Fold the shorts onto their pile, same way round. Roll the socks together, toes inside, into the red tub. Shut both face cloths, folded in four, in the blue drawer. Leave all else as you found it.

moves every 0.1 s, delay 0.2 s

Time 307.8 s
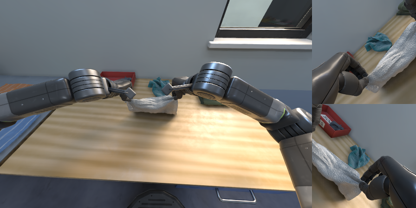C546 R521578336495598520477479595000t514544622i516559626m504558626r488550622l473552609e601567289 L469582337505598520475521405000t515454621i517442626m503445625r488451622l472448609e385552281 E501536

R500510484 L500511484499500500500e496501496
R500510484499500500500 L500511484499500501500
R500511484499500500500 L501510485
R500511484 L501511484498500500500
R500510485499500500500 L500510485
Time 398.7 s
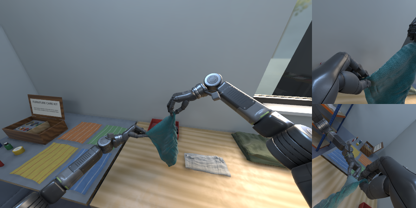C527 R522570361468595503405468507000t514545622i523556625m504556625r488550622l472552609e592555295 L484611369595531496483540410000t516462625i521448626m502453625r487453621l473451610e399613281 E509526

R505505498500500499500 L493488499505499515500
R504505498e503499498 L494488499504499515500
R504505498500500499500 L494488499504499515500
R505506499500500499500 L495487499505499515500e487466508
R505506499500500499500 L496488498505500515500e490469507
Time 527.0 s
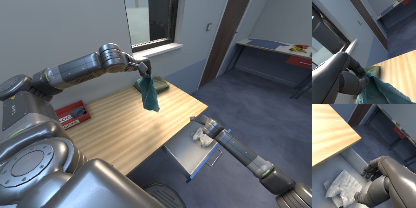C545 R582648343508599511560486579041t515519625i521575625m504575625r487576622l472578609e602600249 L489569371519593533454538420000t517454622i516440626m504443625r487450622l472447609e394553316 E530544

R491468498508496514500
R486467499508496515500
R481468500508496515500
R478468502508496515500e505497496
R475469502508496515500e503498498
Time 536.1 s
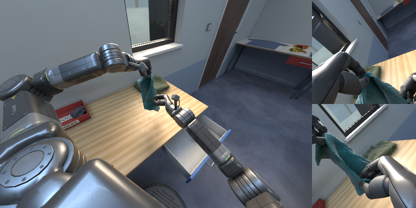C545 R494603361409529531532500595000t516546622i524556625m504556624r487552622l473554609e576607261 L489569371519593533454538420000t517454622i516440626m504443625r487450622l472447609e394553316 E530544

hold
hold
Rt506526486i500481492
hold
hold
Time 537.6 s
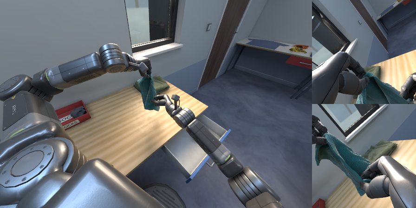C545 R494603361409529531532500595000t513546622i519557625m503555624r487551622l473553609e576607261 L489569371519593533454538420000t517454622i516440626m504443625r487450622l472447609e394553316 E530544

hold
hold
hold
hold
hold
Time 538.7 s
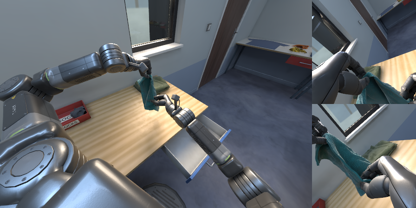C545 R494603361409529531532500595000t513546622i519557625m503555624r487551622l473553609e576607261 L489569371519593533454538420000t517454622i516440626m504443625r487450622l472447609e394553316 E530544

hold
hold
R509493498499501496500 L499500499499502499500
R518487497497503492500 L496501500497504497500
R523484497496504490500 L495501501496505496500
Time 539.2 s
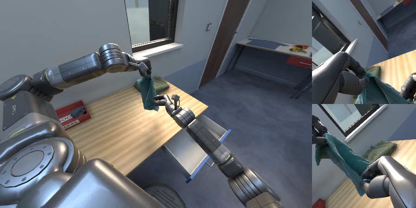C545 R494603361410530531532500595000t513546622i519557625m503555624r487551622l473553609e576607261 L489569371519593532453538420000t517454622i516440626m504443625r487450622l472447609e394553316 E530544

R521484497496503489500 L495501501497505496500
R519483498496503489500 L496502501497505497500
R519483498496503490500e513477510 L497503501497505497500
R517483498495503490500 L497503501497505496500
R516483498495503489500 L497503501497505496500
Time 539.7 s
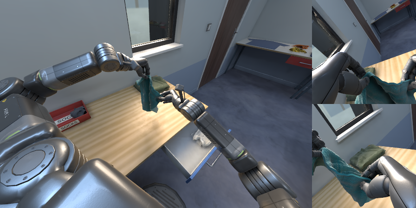C545 R506595360420549533538500592000t513546622i519557625m503555624r487551622l473553609e585598265 L487571372528593524448536422000t517454622i516440626m504443625r487450622l472447609e390553311 E530544

R514482498496503489500 L498503500497505496500
R513482499497503489500 L499503500497505497500
R511481499499501488500 L500503500497504497500
R510480498502498486500 L500504500497503497500
R509480498503496485500 L500505499498503497500
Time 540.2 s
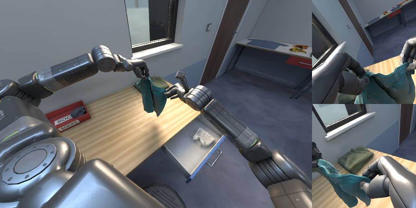C545 R513588360431564533543499590000t513546622i519557625m503555624r487551622l473553609e588589269 L486573373535592517444535425000t517455622i516440626m504443625r487450622l472447609e388553309 E530544

R509479499504496484500 L501505500498503497500
R508478499504496484500 L501506500498503498500
R508479499504496484500e504471507 L501507500498504498500
R507480498503496485500 L501507500498504498500
R505481498503496485500 L501507500498503498500
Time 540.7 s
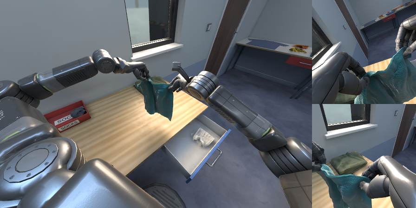C545 R518579360449579534534483592000t513546622i519557625m503555624r487551622l473553609e591576272 L486576373540591511442534427000t517455622i516440626m504443625r487450622l472447609e388553308 E530544

R503482498504496484500 L502507500498503497500
R501484498504496485500 L502507500498503498500
R501488498502497491500 L502506499499502499500t501482492i504519493m500507497r500498500l500499500
R501490499501499496500 L502505498t499498499i504510497m500502499r500494500l500495500
R501490499 L503505497t498512502i504500499m500495500r501492500l500490500
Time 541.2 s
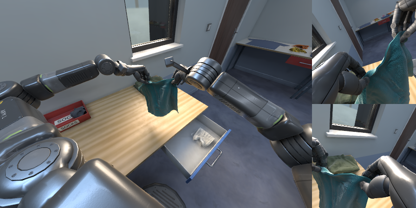C545 R521571360469588536522470593000t513547622i519557625m503556624r487551622l473553609e592564275 L487581374544590505439534429000t517455622i516440626m504444625r487450622l472447609e388554308 E530544

R500490498 L504505497t496511503i501502499m500497501r500493500l500494500
R500491498 L504506496t495516502i501496498m500492500r500491500l500492500
R501492499 L505506496t498507501i501497500m500497500r500496500l500497500
R501493499 L505505496t499508500i500492500m500493500r500492500l500492500
R501494498 L504504496t500501500i500498501m500498500r500497500l500497500
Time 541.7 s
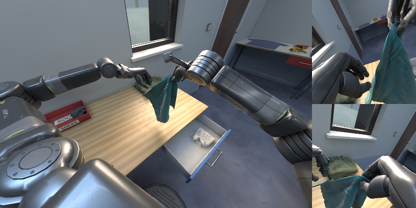C545 R521566360470588536521469593000t513547622i519557625m503556624r487551622l473553609e591560276 L488584373544590505439534429015t515468624i521439625m504438625r487439622l472437609e388554308 E530544

R500495498 L503503497t500506500i500493500m500493500r500492500l500493500
R500495498 L502503497499500499500t501501500i500498500m500498500r500498500l500498500
L499503499497498497500t501507500i500493500m500493500r500493500l501493500
R500496499 L495503500494497494500t500507500i500493500m500493500r500493500l500492500
L491502501492496492500t500507500l500493500
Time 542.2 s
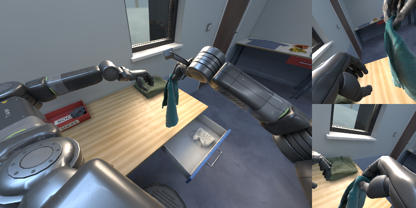C545 R521564360470588536521469593000t513547622i519557625m503556624r487551622l473553609e591559276 L489587372545589504439534428027t515474624i521432625m504432625r487431622l472430609e388555309 E530544

R501497499 L487502502492496492500
L484502503492496493500
R502497498 L481502504492497492500
R502497499 L477501505492496492500
L475501505493496492500
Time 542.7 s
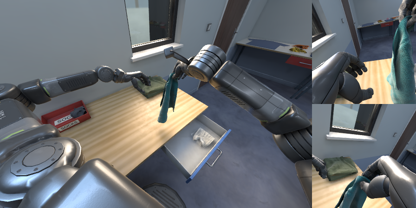C545 R521564360470588536521469593000t513547622i519557625m503556624r487551622l473553609e591559276 L483588374558581494449530419041t515481624i521425625m504425625r487424622l472422609e385554304 E530544

R501498499 L472501506493496492500
R501498499 L470501507492496492500
R502498500 L468500507492496492500
L469499507492497493500
R502499499 L481499504495498496500
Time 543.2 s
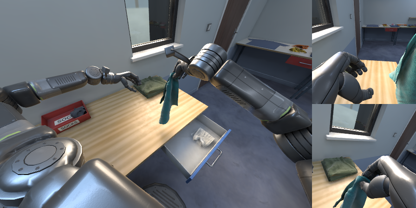C545 R521563360470588536521469593000t513547622i519557625m503556624r487551622l473553609e591558276 L470589377568572489458526413041t515481624i521425625m504425625r487424622l472422609e382552299 E530544

L493498501498499498500
hold
hold
hold
hold
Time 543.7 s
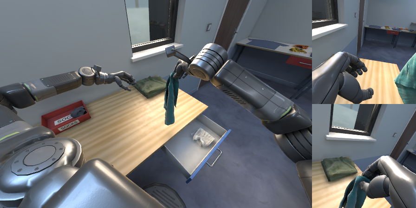C545 R522563361470588536521469593000t513547622i519557625m503556624r487551622l473553609e591558276 L463589379573568487462523410041t515481624i521425625m504425625r487424622l472422609e381551297 E530544

hold
L502499498
hold
hold
hold
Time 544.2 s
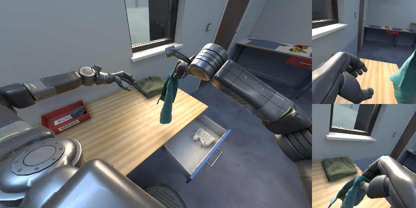C545 R522563361470588536521469593000t513547622i519557625m503556624r487551622l473553609e591558276 L463589378572568487462523410041t515481624i521425625m504425625r487424622l472422609e381551297 E530544

hold
hold
hold
hold
hold
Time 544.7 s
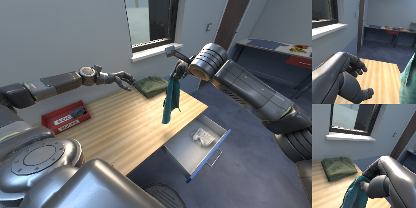C545 R522563361470588536521469593000t513547622i519557625m503556624r487551622l473553609e591558276 L463589378572568487462523410041t515481624i521425625m504425625r487424622l472422609e381551297 E530544

hold
hold
hold
hold
hold
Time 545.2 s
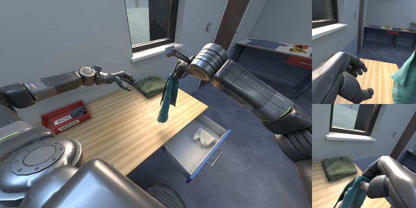C545 R522563361470588536521469593000t513547622i519557625m503556624r487551622l473553609e591558276 L463589378572568487462523410041t515481624i521425625m504425625r487424622l472422609e381551297 E530544

hold
hold
hold
hold
hold
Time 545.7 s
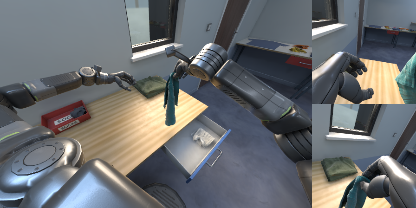C545 R522563361470588536521469593000t513547622i519557625m503556624r487551622l473553609e591558276 L463589378572568487462523410041t515481624i521425625m504425625r487424622l472422609e381551297 E530544

hold
hold
hold
hold
hold
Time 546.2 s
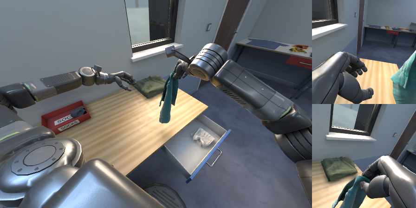C545 R522563361470588536521469593000t513547622i519557625m503556624r487551622l473553609e591558276 L463589378572568487462523410041t515481624i521425625m504425625r487424622l472422609e381551297 E530544

hold
hold
hold
hold
hold
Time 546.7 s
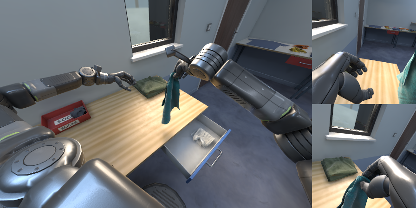C545 R522563361470588536521469593000t513547622i519557625m503556624r487551622l473553609e591558276 L463589378572568487462523410041t515481624i521425625m504425625r487424622l472422609e381551297 E530544

hold
hold
hold
hold
hold
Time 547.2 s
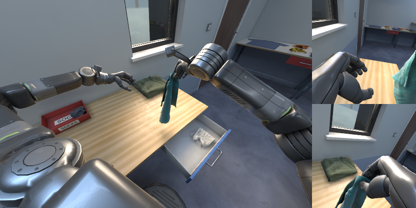C545 R522563361470588536521469593000t513547622i519557625m503556624r487551622l473553609e591558276 L463589378572568487462523410041t515481624i521425625m504425625r487424622l472422609e381551297 E530544

hold
hold
hold
hold
hold
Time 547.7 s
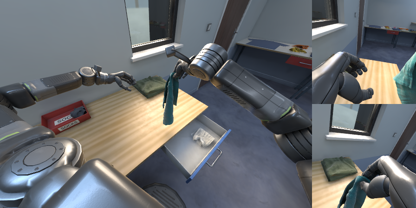C545 R522563361470588536521469593000t513547622i519557625m503556624r487551622l473553609e591558276 L463589378572568487462523410041t515481624i521425625m504425625r487424622l472422609e381551297 E530544

hold
hold
hold
hold
hold
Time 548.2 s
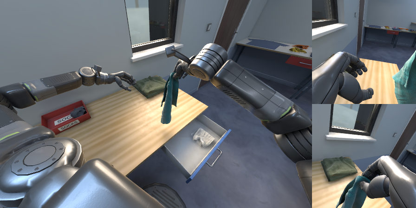C545 R522563361470588536521469593000t513547622i519557625m503556624r487551622l473553609e591558276 L463589378572568487462523410041t515481624i521425625m504425625r487424622l472422609e381551297 E530544

hold
hold
hold
hold
hold
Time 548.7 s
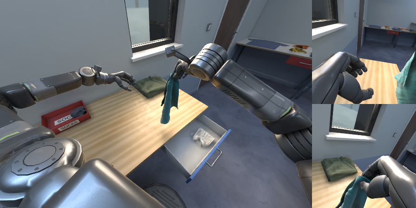C545 R522563361470588536521469593000t513547622i519557625m503556624r487551622l473553609e591558276 L463589378572568487462523410041t515481624i521425625m504425625r487424622l472422609e381551297 E530544

hold
hold
hold
hold
hold
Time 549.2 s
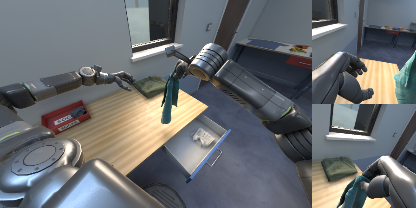C545 R522563361470588536521469593000t513547622i519557625m503556624r487551622l473553609e591558276 L463589378572568487462523410041t515481624i521425625m504425625r487424622l472422609e381551297 E530544

hold
hold
hold
hold
hold
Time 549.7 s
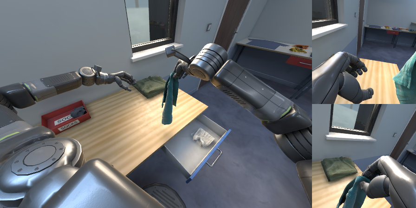C545 R522563361470588536521469593000t513547622i519557625m503556624r487551622l473553609e591558276 L463589378572568487462523410041t515481624i521425625m504425625r487424622l472422609e381551297 E530544

hold
hold
hold
hold
hold
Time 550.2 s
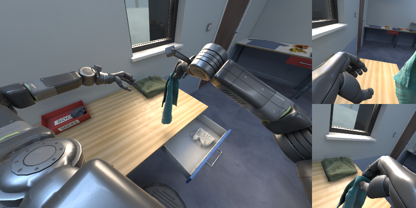C545 R522563361470588536521469593000t513547622i519557625m503556624r487551622l473553609e591558276 L463589378572568487462523410041t515481624i521425625m504425625r487424622l472422609e381551297 E530544

hold
hold
hold
hold
hold
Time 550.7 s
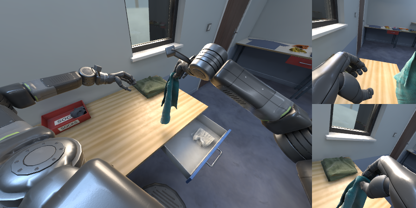C545 R522563361470588536521469593000t513547622i519557625m503556624r487551622l473553609e591558276 L463589378572568487462523410041t515481624i521425625m504425625r487424622l472422609e381551297 E530544

hold
hold
hold
hold
hold
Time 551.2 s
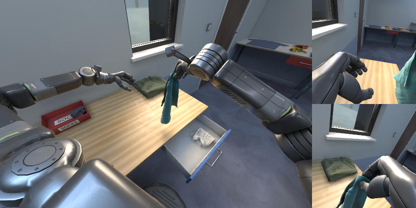C545 R522563361470588536521469593000t513547622i519557625m503556624r487551622l473553609e591558276 L463589378572568487462523410041t515481624i521425625m504425625r487424622l472422609e381551297 E530544

hold
hold
hold
hold
hold
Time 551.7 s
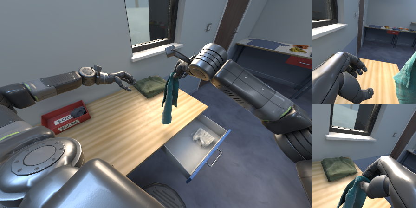C545 R522563361470588536521469593000t513547622i519557625m503556624r487551622l473553609e591558276 L463589378572568487462523410041t515481624i521425625m504425625r487424622l472422609e381551297 E530544

hold
hold
hold
hold
hold
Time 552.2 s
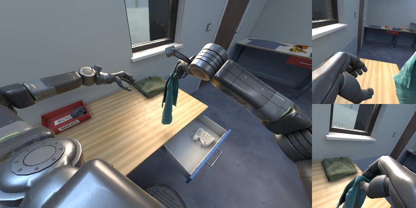C545 R522563361470588536521469593000t513547622i519557625m503556624r487551622l473553609e591558276 L463589378572568487462523410041t515481624i521425625m504425625r487424622l472422609e381551297 E530544

hold
hold
hold
hold
hold
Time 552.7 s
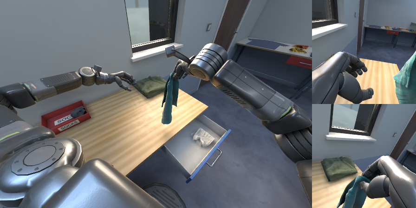C545 R522563361470588536521469593000t513547622i519557625m503556624r487551622l473553609e591558276 L463589378572568487462523410041t515481624i521425625m504425625r487424622l472422609e381551297 E530544

hold
hold
hold
hold
hold
hold
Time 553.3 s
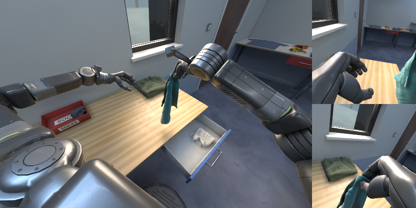C545 R522563361470588536521469593000t513547622i519557625m503556624r487551622l473553609e591558276 L463589378572568487462523410041t515481624i521425625m504425625r487424622l472422609e381551297 E530544

hold
hold
hold
hold
hold
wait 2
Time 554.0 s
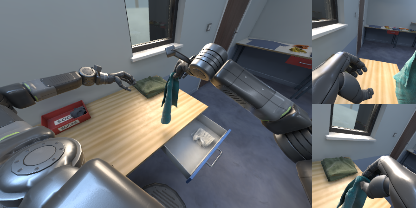C545 R522563361470588536521469593000t513547622i519557625m503556624r487551622l473553609e591558276 L463589378572568487462523410041t515481624i521425625m504425625r487424622l472422609e381551297 E530544

R503498503500503500500
R505498508500507500500
R506498511500509500500
R506498511500509500500e489492506
R506498511501509500500e491489505
